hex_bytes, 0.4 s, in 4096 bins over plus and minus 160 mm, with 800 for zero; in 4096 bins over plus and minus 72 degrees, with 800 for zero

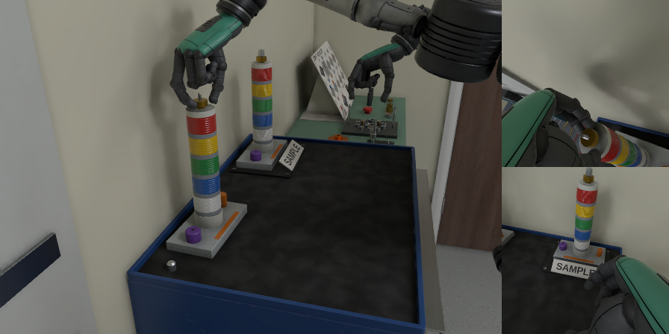R 271 290 1041, -20 87 -45, -91 0 41, 39, tips 15 9 125, 15 84 126, 6 44 74, -10 40 66, -21 39 59. L -88 200 731, -1 100 -1, 88 1 48, 26, tips 15 -27 124, 24 -67 125, 6 -67 126, -10 -41 66, -21 -39 60. Base. Camera 461, -1 41 91, 100 3 0

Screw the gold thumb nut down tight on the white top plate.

80080080080080080096B8008008008008008008008008008008008008008008008068058057FA80A81EC627FC7DB8008017E28028007E87F7800800800800800800800800800
